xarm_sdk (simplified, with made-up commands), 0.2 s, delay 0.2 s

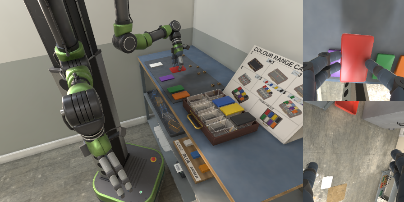R 294 -426 174, 46 -31 -83, 69 -47 56, 126, tips 0 -75 146, 12 74 147, -12 74 147. L 283 412 106, 0 -1 -100, 61 -80 1, 42, tips 0 30 145, 12 -29 146, -12 -29 146. Base. Camera 513 -628 643, -31 73 -60, 94 33 -9
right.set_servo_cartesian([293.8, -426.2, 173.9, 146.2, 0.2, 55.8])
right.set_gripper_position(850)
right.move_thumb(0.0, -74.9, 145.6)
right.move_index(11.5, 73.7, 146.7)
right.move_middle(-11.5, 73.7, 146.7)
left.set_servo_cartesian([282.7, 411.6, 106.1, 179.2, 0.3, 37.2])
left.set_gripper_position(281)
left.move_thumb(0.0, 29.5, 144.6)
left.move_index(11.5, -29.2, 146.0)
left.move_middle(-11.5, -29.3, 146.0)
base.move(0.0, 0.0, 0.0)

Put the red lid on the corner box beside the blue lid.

right.set_servo_cartesian([293.8, -426.4, 173.8, 146.2, 0.2, 55.8])
right.move_index(11.5, 73.6, 146.8)
right.move_middle(-11.5, 73.6, 146.8)
left.set_servo_cartesian([379.9, 341.2, 103.1, 174.8, 0.0, 37.2])
left.set_gripper_position(182)
left.move_thumb(0.0, 18.7, 142.1)
left.move_index(11.5, -22.0, 144.9)
left.move_middle(-11.5, -22.1, 144.8)
